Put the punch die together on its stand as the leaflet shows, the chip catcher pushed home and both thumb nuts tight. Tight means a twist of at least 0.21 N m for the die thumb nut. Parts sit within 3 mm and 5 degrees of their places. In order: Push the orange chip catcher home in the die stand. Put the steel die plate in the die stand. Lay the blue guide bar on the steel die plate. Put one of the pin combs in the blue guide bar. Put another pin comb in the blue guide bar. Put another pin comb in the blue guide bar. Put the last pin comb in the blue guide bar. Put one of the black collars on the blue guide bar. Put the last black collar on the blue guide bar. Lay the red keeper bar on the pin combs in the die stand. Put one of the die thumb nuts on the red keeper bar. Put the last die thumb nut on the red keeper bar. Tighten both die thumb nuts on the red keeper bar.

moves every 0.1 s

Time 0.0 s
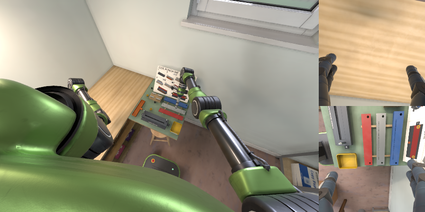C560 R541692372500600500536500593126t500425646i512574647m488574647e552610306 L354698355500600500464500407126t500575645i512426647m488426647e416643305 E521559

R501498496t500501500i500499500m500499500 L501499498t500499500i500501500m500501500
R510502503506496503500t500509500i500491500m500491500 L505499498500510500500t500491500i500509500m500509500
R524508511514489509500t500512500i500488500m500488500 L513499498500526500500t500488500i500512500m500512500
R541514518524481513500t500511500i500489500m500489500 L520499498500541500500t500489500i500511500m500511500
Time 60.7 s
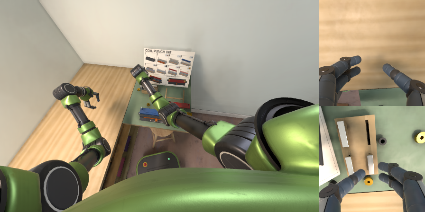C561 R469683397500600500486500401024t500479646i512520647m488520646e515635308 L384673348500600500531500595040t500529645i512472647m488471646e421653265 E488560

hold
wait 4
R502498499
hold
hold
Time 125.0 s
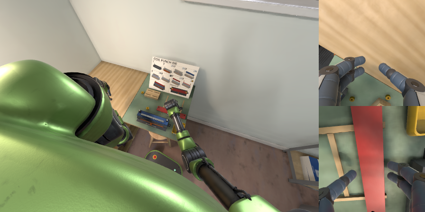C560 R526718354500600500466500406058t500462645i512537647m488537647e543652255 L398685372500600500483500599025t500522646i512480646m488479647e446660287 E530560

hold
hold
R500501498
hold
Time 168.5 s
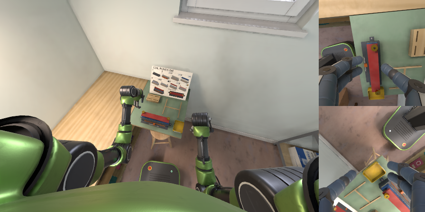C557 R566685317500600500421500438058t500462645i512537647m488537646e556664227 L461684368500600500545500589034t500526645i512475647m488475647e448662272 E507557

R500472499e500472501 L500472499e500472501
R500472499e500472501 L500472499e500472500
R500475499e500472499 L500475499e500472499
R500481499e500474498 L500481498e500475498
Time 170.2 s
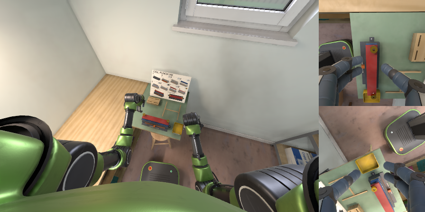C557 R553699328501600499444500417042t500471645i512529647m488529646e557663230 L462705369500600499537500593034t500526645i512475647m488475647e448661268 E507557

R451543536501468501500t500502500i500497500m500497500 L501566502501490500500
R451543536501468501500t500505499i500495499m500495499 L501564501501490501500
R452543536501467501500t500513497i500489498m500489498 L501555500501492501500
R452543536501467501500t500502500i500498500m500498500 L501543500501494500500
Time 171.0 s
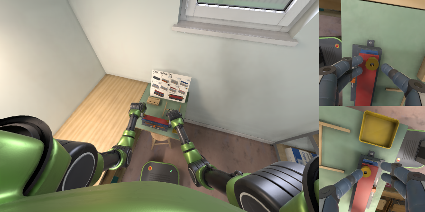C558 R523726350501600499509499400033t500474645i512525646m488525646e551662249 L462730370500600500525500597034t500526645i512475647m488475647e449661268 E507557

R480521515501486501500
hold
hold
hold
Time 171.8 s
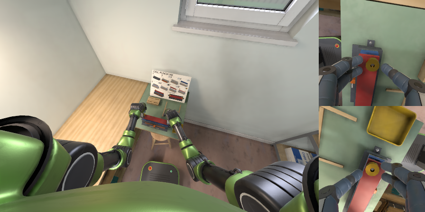C558 R520732353500600500518500402034t500474645i512525646m488525646e550661255 L462732370500600500525500597034t500526645i512475647m488475647e449661268 E507557

R501512500 L501511500
R500510499 L501510500
R501508499 L501507499500500501500
R500504499501500501500
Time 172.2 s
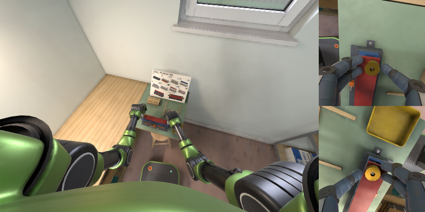C558 R520735353500600500518500402034t500474645i512525646m488525646e549661255 L462735370500600500525500597034t500526645i512475647m488475647e449661269 E507557

L500501499
L500501499500500500500
R500500499500500500500
Rm500500501
hold
Lm500499500
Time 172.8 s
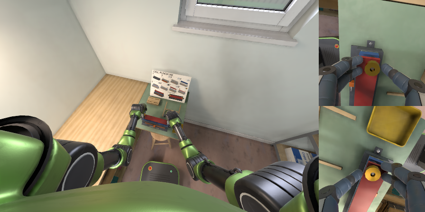C557 R520735354500600500518500402034t500474645i512525646m488525647e549661256 L462735370500600500525500597034t500526645i512475646m488475646e449661269 E507557

hold
R501499499500501500500t500508500i500492500m500495500 L500499499500501500500t500492500i500508500m500505500
R501497499500503500500t500510500i500490500 L500496499500503500500t500495500i500504500m500504500
R501496499500510500500t500505500i500495500m500495500 L500495499500510500500t500492498i500506499m500506499
R500496499500520500500t500505500i500495500m500495500 L500496499500520500500t500484493i500512496m500514496
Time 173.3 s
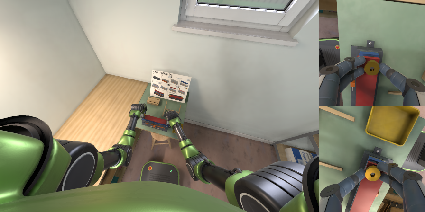C558 R520735353500600500512500401022t500480646i512519647m488520647e549661255 L462734370500600499531501595024t500521645i512480646m488480646e449661269 E507557

R500497498500535500500t500500499i500500499m500495500 L501497498500534500500t500474487i500520492m500520492
R500497498500549500500t500502500i500499500m500499500 L501498497500548500500t500474486i500519492m500519492
R500498499501561500500t500511495i500492497m500493497 L501497497500560499500t500473487m500520492
R501498499501569499500t500521491i500485495m500488495 L501497497500569499500t500473487
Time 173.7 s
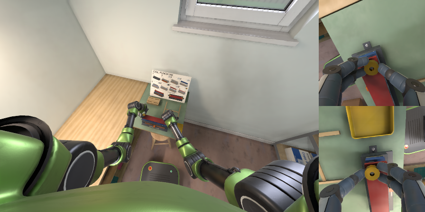C558 R520735352499600499461498408019t500481645i512517646m488516646e547660257 L462734370498600499573502568016t500518644i512486644m488484645e448660272 E507557

R501498499501573499500t500519492i500487495m500489496 L501497497501573498500i500515494
R501498498501575498500t500519492i500486495m500490496 L501497496501575498500
R500498498501576498500t500520491i500485494m500489496 L500497496500576498500
R500498498500577498500t500521491i500484494m500488496 L500497496499576499500
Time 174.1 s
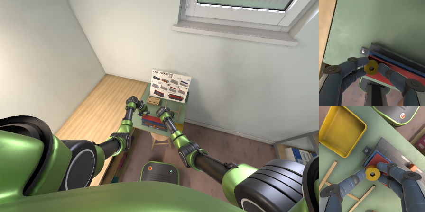C558 R520735352499600500406499466017t500482645i512517646m488515645e540655268 L463735370498600501600502493016t500518644i512486644m488484645e446656284 E507557

R500497498500577499500m500488495 L500498496499576499500
R500497498499577499500 L499498496498576499500
R499497498499576500500 L499497496498576499500
R499497498499576500500 L498497496498576500500
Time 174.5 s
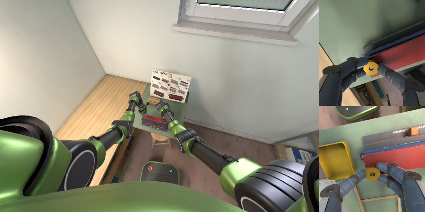C558 R520735352500600501412499547016t500482645i512517646m488515645e535647284 L463735370500600502562502422016t500518643i512485645m488484645e448648300 E507557

R499497498499576500500 L498497496498576500500
R499497498499577500500 L498498497498576501500i500517493
R498497498499577501500 L498498497498576501500
R498498498499577501500 L498498497499576501500
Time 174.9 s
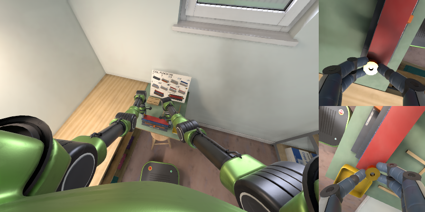C558 R520735352501600501475499597016t500482645i512517646m488515645e537640294 L462735369501600501484502401016t500517643i512485645m488484645e453642308 E507557

R498498499499577502500 L498498497499576501500
R498498499499577502500 L498498498499576501500
R498498499500577502500 L498498498499575502500
R498498500500577502500 L499498498500575502500t500476488i500518492m500520491
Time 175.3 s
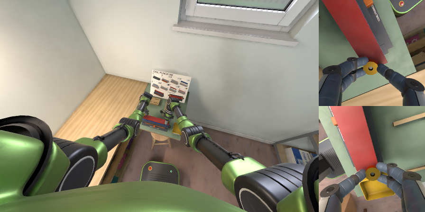C558 R520735352502600500555499583016t500483645i512517646m488515645e544645290 L462735370502600500417502445016t500517643i512485645m488483645e458646301 E507557

R498498500500577502500 L499498499500575502500
R499498500501577502500 L499498499500576501500
R499498500501572502500 L499498499500572502500
R499497500501561502500 L499498498501561502500
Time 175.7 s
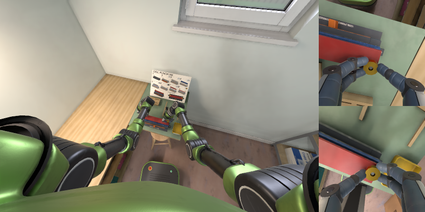C558 R520735353501600499599499517016t500483645i512517646m488515645e549654275 L462735370501600499402501522016t500517643i512485645m488483645e457654287 E507557

R499497500501546502500t500518492i500486494m500489496 L499498498501546502500
R499498500501528501500t500513495i500490496m500493498 L500498498501528501500
R499498499501514501500
Ri500489496
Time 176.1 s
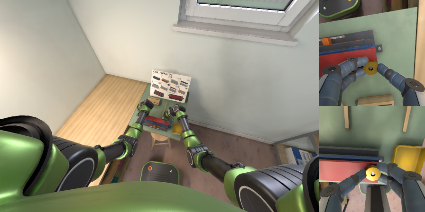C558 R519735353500600500599500485017t500483645i512517646m488516646e550657267 L462735370500600500414500552016t500517643i512485645m488483645e455658280 E507557

R500498499t500515494i500487495m500490496
Rt500517493i500485495m500488496
Rt500519492i500484494m500487495
R500498499500497500500t500512495i500490496m500492497 L500498498500497500500t500485494i500511496m500513495
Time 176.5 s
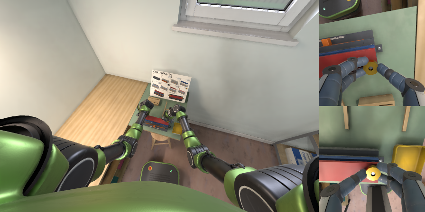C558 R519735352499600500599500484016t500483645i512517646m488516646e551658266 L462735370500600500415500552016t500517643i512485645m488483645e455658279 E507557

R500497499500492500500t500502500i500498500m500499500 L500497498500492500500t500497499i500502499m500502499
R500497499500480500500t500498500i500501500m500501500 L500497497500480499500t500501500i500499500m500499500
R500497499500460500500t500497500i500502500m500503500 L500497497500459499500t500502500i500498500m500498500
R500497499500441500500t500497500i500503500m500504500 L500497497500441499500t500503500i500496500m500498500
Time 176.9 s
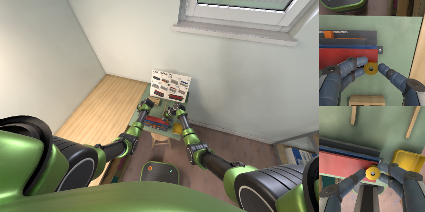C558 R520734353500600500600500510022t500480645i512519647m488519646e550656271 L462734370501600500404501528021t500520644i512484645m488480646e456657283 E507557

R500498498500428500500t500495500i500505500m500505500 L500498499500429500500m500498500
R500498498499423500500t500494500m500505500 L500498499499425501500t500502499
R500498497498422500500t500495500 L500498499499423501500t500500499
R500498497498421500500t500498500 L500497498499422501500t500501500i500497500m500498500
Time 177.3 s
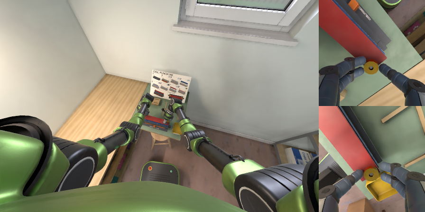C558 R520734353501600501561499579032t500474645i512524647m488524646e546648285 L462734369501600501413501450025t500522643i512480645m488479646e458649296 E507557

R500498496498421500500 L500497497499422500500t500502501i500496501m500498500
R500497495498421499500 L499497496499422500500t500503502
R500497495498421499500 L500497496499422499500
R501497495498421499500 L500498497499421499500m500499501
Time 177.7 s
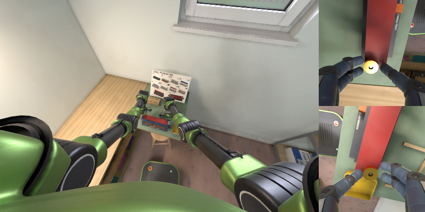C558 R520734353499600501479499598033t500474645i512524647m488525646e539640294 L462734369500600502481502402031t500524645i512477646m488477646e456643306 E507557

R501498496499421499500 L501498497499421499500t500501500i500499500
R502498496499421498500 L501498498499421498500t500501500
R502498497500421498500 L502498498499422498500m500499500
R502498497500421498500 L502498498500422498500
